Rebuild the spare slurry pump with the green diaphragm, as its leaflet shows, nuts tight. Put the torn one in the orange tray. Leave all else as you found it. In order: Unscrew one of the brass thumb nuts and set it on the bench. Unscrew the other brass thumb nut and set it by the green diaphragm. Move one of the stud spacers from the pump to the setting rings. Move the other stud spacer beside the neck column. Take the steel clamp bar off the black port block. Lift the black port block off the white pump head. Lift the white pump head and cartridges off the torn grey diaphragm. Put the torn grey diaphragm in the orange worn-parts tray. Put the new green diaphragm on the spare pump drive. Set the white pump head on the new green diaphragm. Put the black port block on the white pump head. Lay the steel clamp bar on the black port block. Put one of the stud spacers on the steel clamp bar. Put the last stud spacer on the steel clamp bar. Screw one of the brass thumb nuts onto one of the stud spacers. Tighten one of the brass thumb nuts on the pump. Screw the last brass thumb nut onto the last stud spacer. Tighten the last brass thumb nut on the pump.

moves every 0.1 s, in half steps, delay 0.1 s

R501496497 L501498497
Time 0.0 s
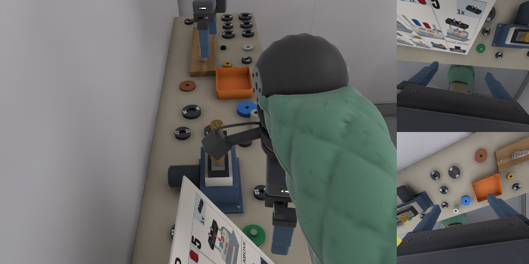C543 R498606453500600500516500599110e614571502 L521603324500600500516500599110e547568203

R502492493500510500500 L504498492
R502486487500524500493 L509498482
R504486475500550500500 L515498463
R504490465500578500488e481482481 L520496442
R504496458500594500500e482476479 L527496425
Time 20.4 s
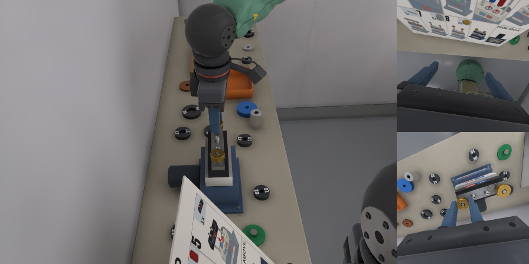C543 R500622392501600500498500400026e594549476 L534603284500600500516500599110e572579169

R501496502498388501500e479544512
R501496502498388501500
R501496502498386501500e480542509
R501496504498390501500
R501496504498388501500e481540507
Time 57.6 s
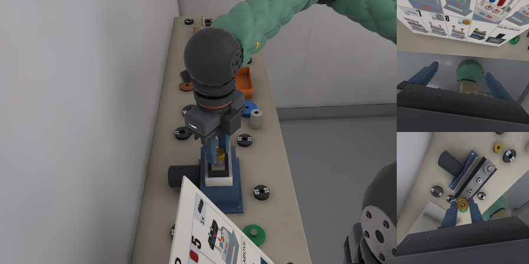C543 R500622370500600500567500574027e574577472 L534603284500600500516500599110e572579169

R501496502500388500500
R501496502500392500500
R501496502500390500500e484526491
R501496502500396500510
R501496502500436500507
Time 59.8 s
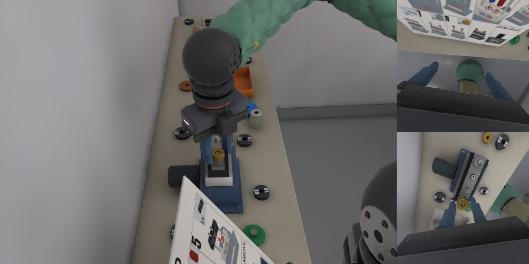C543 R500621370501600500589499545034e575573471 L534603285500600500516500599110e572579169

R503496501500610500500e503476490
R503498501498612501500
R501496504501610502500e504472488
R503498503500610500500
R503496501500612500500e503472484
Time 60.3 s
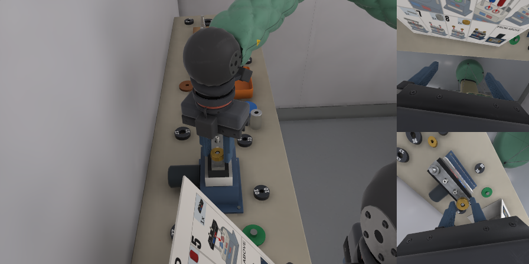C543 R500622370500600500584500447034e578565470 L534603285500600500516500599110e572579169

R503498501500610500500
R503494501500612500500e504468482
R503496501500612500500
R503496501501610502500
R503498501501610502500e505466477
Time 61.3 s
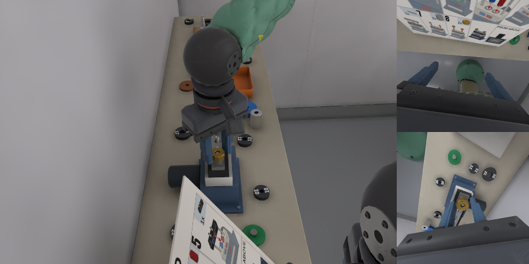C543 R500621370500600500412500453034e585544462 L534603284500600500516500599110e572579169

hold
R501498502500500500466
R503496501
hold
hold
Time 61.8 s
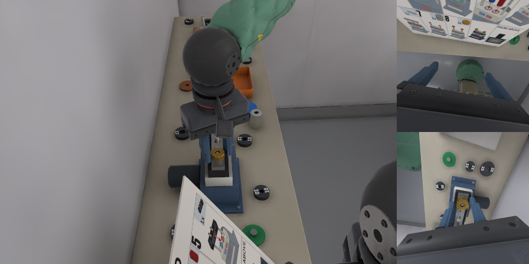C543 R500622370500600500408500461027e585543461 L534603285500600500516500599110e572579169

R503496501500492500500
R503496501500452500500
R503496501498412501500e479540512
R503496501498394501500
R503496501500390500500
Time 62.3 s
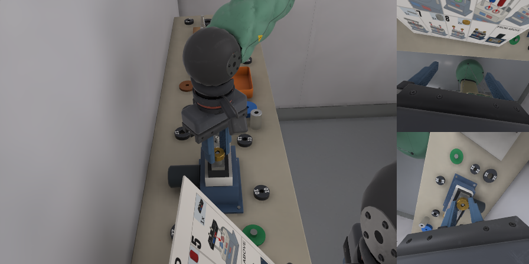C543 R500622370500600500427500432026e584547463 L534603284500600500516500599110e572579169

R502496499498388501500e474548511
R502496499498388501500
R503496501498390501500
R503496501498390501500e477546508
R503496501498390501500
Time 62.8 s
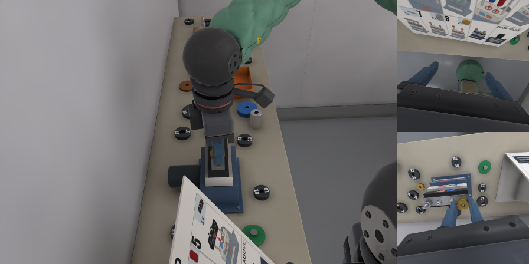C543 R500622370500600500512500401026e580558468 L534603285500600500516500599110e572579169

R503496501498390501500
R503496501500390500500e482540504
R503496501500390500500
R503496501497392499500e481538500
R503496501499390498500
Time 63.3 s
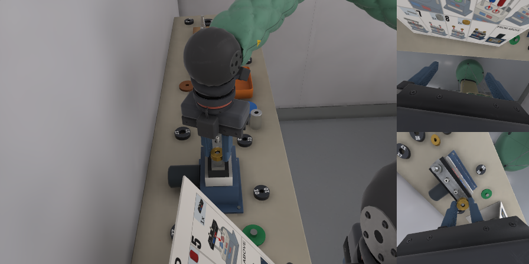C543 R500622370500600501596500470026e577567471 L534603284500600500516500599110e572579169

R503496501500388500500
R503496501500388500500e482536498
R503496501500390500500
R503496501500390500500e483530493
R503496501500388500500
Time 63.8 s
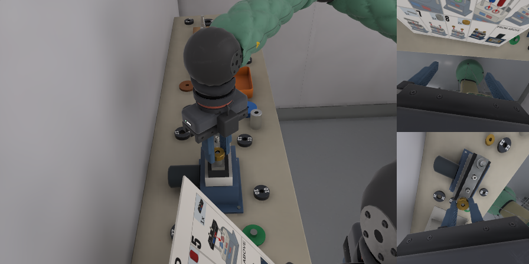C543 R500621370500600500574500567026e574576472 L534603285500600500516500599110e572579169

R503496501500388500500
R503496501500390500500e485528495
R503496501500390500500
R503496501500390500500
R503496501500396500510e487526494
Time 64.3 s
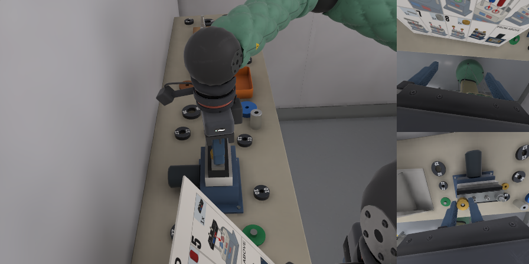C543 R500621370500600500479500598026e572582473 L534603285500600500516500599110e572579169

R503496501500436500507
R503496501500476500500
hold
hold
hold
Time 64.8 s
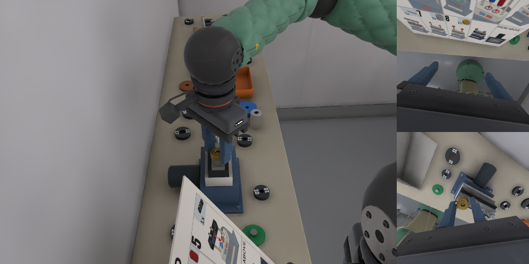C543 R500621370500600500435500576033e571585473 L534603284500600500516500599110e572579169

R503498501500546500500
R501498502500592500500
R501496502500608500500e499482492
R503496501500610500500
R503496501500610500500e502480493
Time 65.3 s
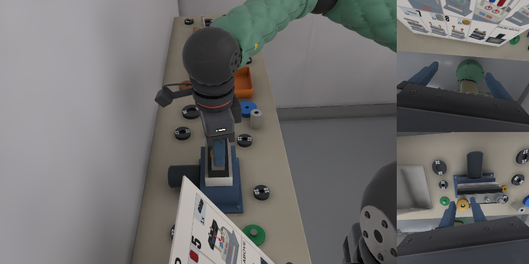C543 R500621370500600500495500600033e572582472 L534603285500600500516500599110e572579169

R503496501500610500500
R503496501500610500500e502480493
R503498501500612500500
R503496501499610503500e504476492
R503498503501608502500
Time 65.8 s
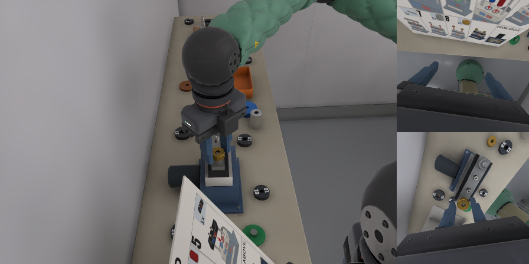C543 R500621370501600500584499555033e574575472 L534603285500600500516500599110e572579169

R503496503500612500500
R503498501500610500500e500478489
R503496501500610500500
R503496501498610501500e504472486
R503496501500610500500
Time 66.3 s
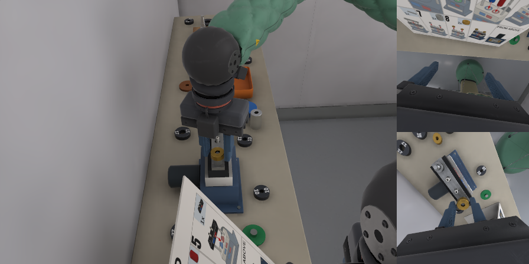C543 R500621370501600500594500465033e577567470 L534603285500600500516500599110e572579169

R503496501500612500500
R503498501501612502500
R503496503501610502500e505468483
R503496501500610500500
R503496501500610500500e503468478
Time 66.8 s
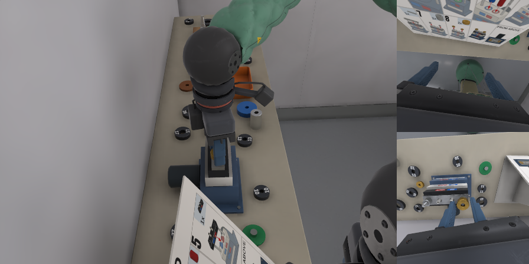C543 R500621370500600500516500401033e580558468 L534603285500600500516500599110e572579169

R503498501500610500500
R503496501500604500500e504468475
R501496502500566500500
hold
hold
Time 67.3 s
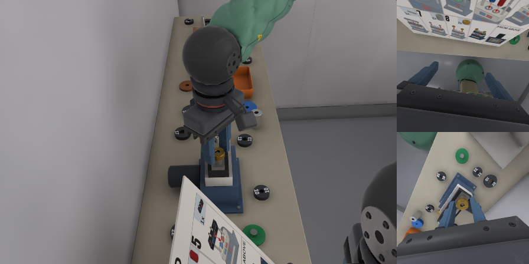C543 R500621370500600500433500426033e584548464 L534603284500600500516500599110e572579169

R503498503500500500466
hold
hold
hold
R502498499500492500500
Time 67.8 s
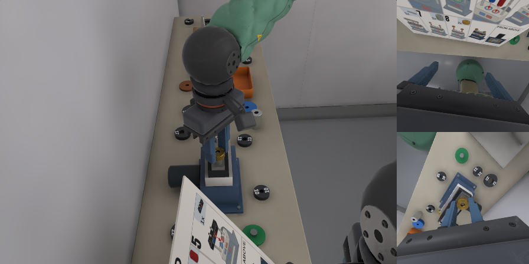C543 R500621370500600500431500427027e584548464 L534603285500600500516500599110e572579169

R502496499500456500500
R502496499498418501500
R503496501498402501500e478542510
R503496501498396501500
R503496501498396501500
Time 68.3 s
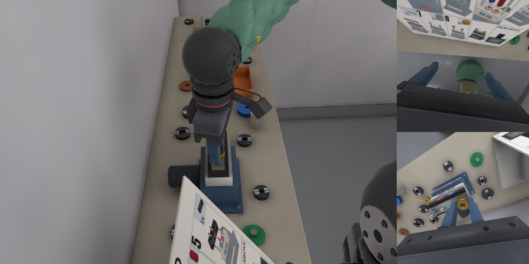C543 R500621370500600500486500401027e581554466 L534603285500600500516500599110e572579169

R503496501498400501500e479540505
R503496501498398501500
R503496501498398501500
R503496501498396501500e482540502
R503496501498398501500
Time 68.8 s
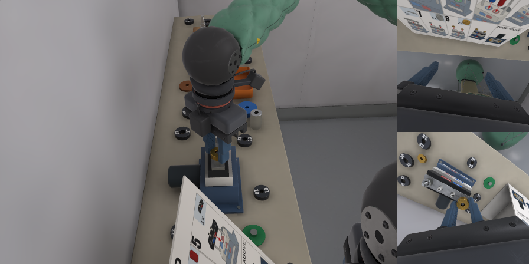C543 R500621370500600500574500432027e578563470 L534603284500600500516500599110e572579169

R503496501500400500500
R503496503500398500500e483532500
R501496502498400501500
R501496504500398500500
R501496504500398500500e483530495
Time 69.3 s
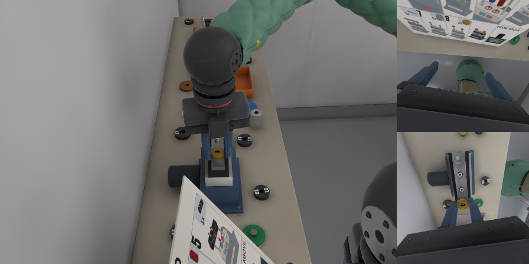C543 R500621370500600500598500522027e576571471 L534603284500600500516500599110e572579169

R501496502500398500500
R501496502500398500500
R501494502500398500500e483528493
R501494502500400500500
R501492502500400500500
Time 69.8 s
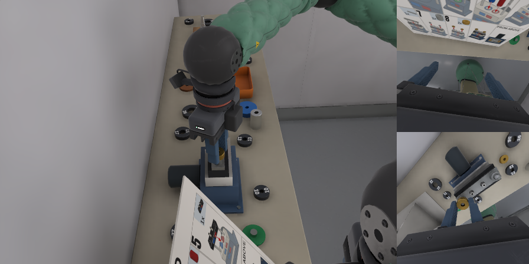C543 R500621370500600500546500589027e573578472 L534603285500600500516500599110e572579169

R501492502500398500500e487524494
R501492502501398502500e490520495
R501494502501398502500e487522492
R501496502500404500500
R500496500500440500500
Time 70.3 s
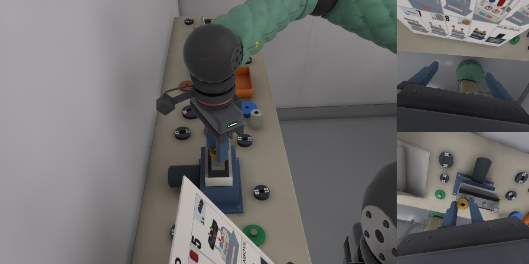C543 R500620370500600500445500584027e572584473 L534603284500600500516500599110e572579169

R500496500500480500500
hold
hold
R503484501
R504472501499506503500
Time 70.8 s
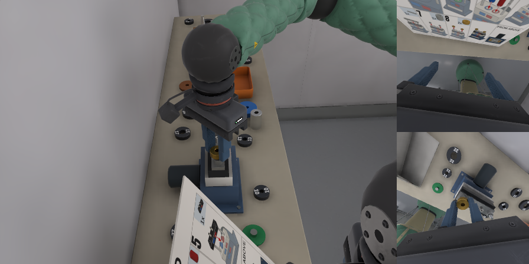C543 R500620370501600500431500573027e571586472 L534603285500600500516500599110e572579169

R512464498499524503500
R525464493500548500500
R537488489500574500500e506478498
R547520488500592500500e511484507
R549542489500598500500e510496509
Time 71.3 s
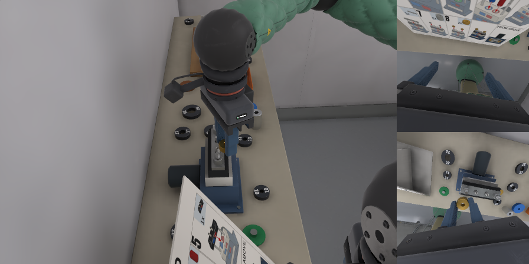C543 R506615368499600500468499595027e573580473 L534603284500600500516500599110e572579169

R549554489499600498500e505506509
R547562488497600499500e503510508
R547570488500598500500e503508508
R547582488500594500500e497518503
R541586490500584500500e495524504
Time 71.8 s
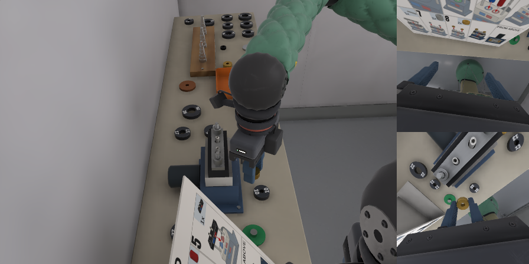C543 R518632364500600501558499582027e576579476 L534603285500600500516500599110e572579169

R532590493498564501500e490534501
R522586496498544501500e487538498
R515566499500524500500e486534496
R506542500500508500500e488528496
R504528501e490522495
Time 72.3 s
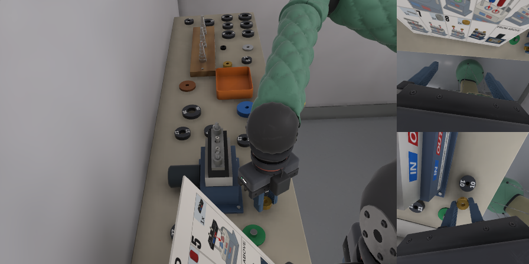C543 R524654363500600500587500549027e575585477 L534603285500600500516500599110e572579169

R503516501e492516494
R503506501e495508498
hold
hold
R501498502
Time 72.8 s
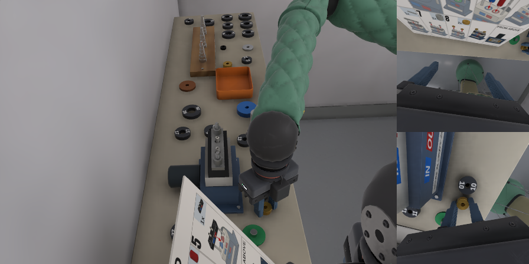C543 R524658362500600500587500549027e574587477 L534603285500600500516500599110e572579169

R501498502500500500515
hold
hold
hold
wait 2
R503486501
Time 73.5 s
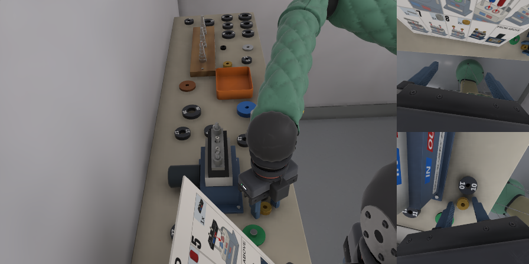C543 R524658363500600500587500549042e574588477 L534603285500600500516500599110e572579169

R503470501
R499444504500502500500
R496422508500504500500
R489410517500508500500e513464502
R483406525500512500497e518460504
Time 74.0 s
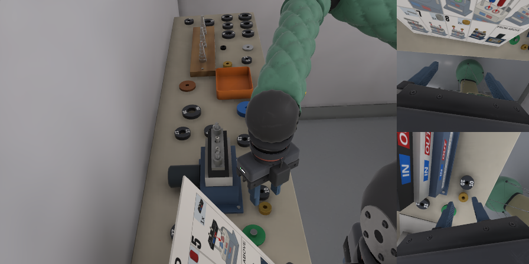C543 R523645364500600500588500547042e576583477 L534603284500600500516500599110e572579169

R478406533500516500500
R472410540500520500500
R463416547500524500500
R458422555500528500496e517476505
R455432560500530500500e514478504
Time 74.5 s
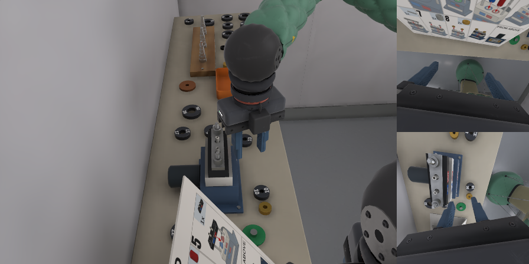C543 R515621374500600500595500530035e582573480 L534603285500600500516500599110e572579169

R450440564501532502500e511482502
R454468561500530500500
R459496557500528500497
R468530543501520502500
R481556526501512502500
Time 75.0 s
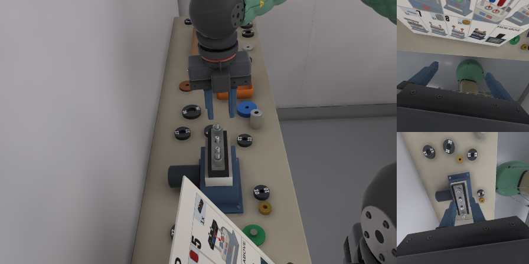C543 R502612390500600499600500502032e587569482 L534603284500600500516500599110e572579169

R494556513
R501540504500502500500
R504526501e490510495
R503516501e492506494
R503504501e489508493
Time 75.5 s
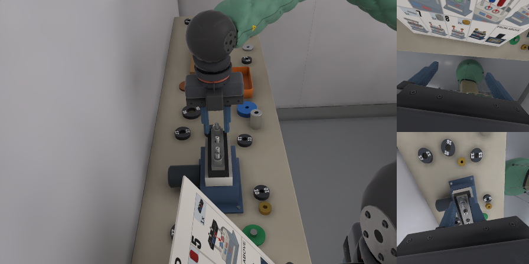C543 R500625392501600500600499499032e586575485 L534603285500600500516500599110e572579169

hold
hold
R503498501500500500468
hold
hold
hold
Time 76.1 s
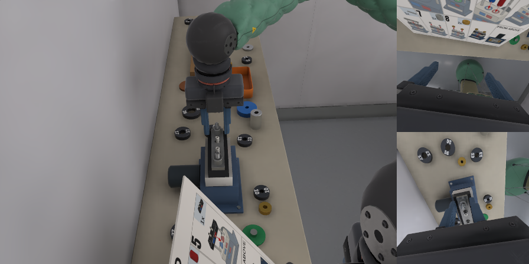C543 R500626392500600500600500499025e586575485 L534603285500600500516500599110e572579169

hold
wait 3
R503484501
R501468502
R502448506
R504442511
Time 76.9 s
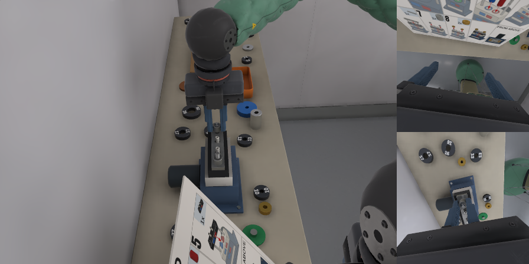C543 R500622392501600500600499499017e586574484 L534603285500600500516500599110e572579169

R511462532
R519494555e526508527
R523532572e535524540
R525556578
R525572578
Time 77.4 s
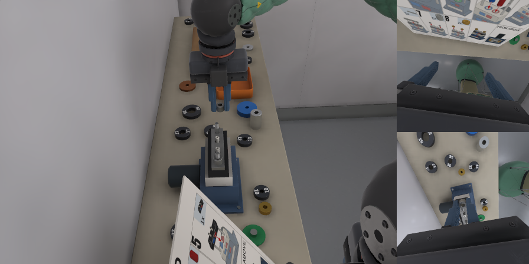C543 R503618402500600500600500499017e594574490 L534603285500600500516500599110e572579169

R523576572
R523578566
R523580564e533542533
R519584555
R515582543
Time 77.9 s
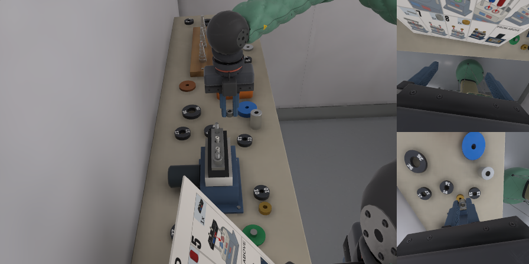C543 R509637420500600500600500499017e606586503 L534603285500600500516500599110e572580169

R511568526
R504548511
R501530502
R502516499
R504506499
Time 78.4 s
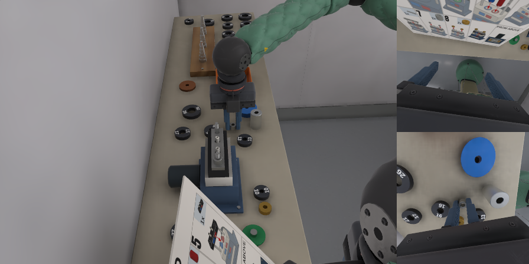C543 R511656428501600500600499499017e610594507 L534603285500600500516500599110e572579169

hold
hold
hold
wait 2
R499498498
hold
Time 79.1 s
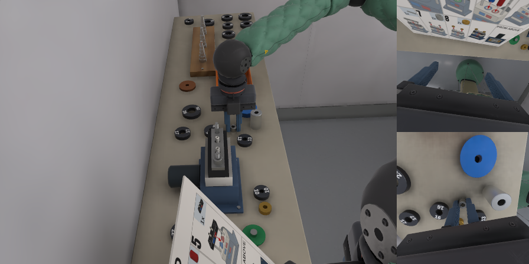C543 R511658428500600500600500499017e610595507 L534603285500600500516500599110e572579169

hold
hold
R502498499500500500515
hold
hold
hold
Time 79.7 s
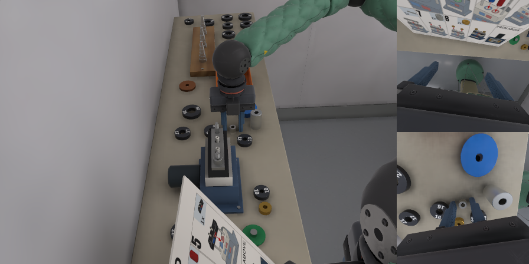C543 R511658428501600500600499499032e609595507 L534603285500600500516500599110e572579169

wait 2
R502484499e494492496
R502470499e494486494
R502444493e490480491
R498424484e484472484
R496410470
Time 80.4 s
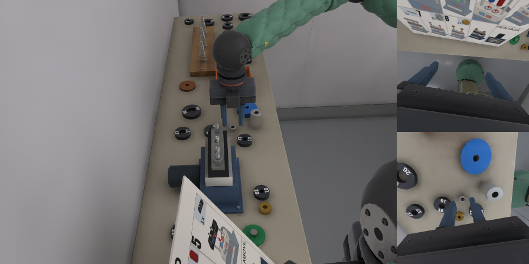C543 R511652427501600500600499499032e610592506 L534603285500600500516500599110e572580169

R494406458
R491410444
R490420436e453456457
R489428426
R489432419
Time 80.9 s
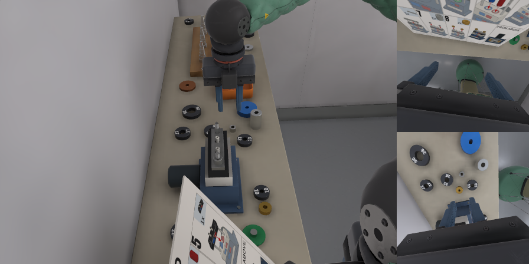C543 R508626413501600500600499499032e602581499 L534603285500600500516500599110e572580169

R485442416
R484446412e443466440
R485454410e441468434
R487464409e443474433
R486480405e439482430
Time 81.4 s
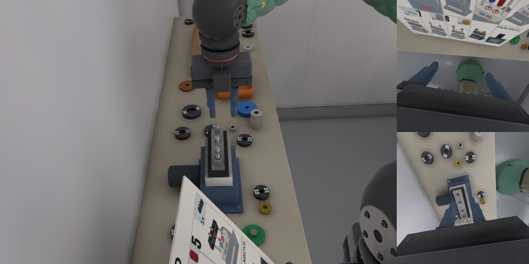C543 R504613391501600500600499499032e589570484 L534603285500600500516500599110e572579169

R485500410e441494434
R489534434e452512453
R494558460
R499556485
R501540497
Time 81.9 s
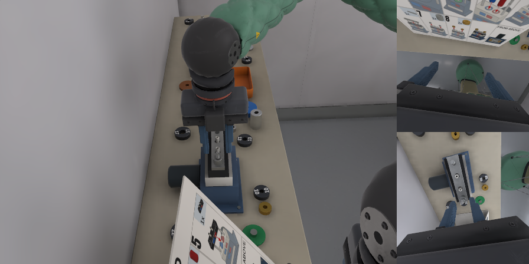C543 R500618371501600500600499499032e577568471 L534603284500600500516500599110e572579169

R503526501
R504516499
R504506499
R503500501
R503498503501500502468
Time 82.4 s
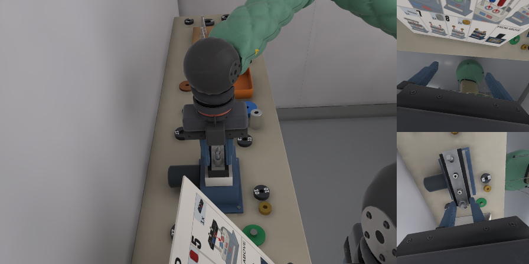C543 R500626370501600500600499499032e575572471 L534603284500600500516500599110e572579169

hold
hold
R501496502
hold
hold
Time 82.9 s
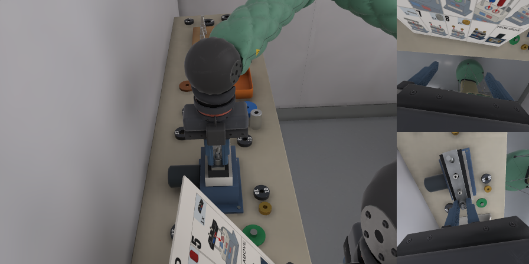C543 R500626370500600500600500499017e575572472 L534603285500600500516500599110e572579169

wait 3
R503496503
hold
hold
R503486503
R503472503
R504452505
R507442508e503478490
R517452524
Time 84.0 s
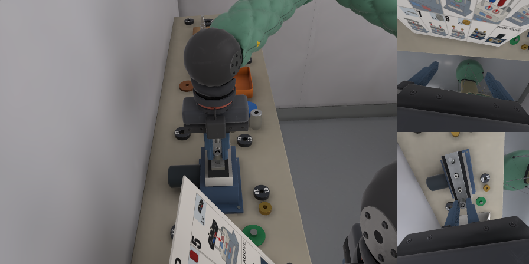C543 R500620370500600500600500499017e576570471 L534603284500600500516500599110e572579169

R529476541
R541510556
R549534567
R551550571e542536559
R549556567e543536555
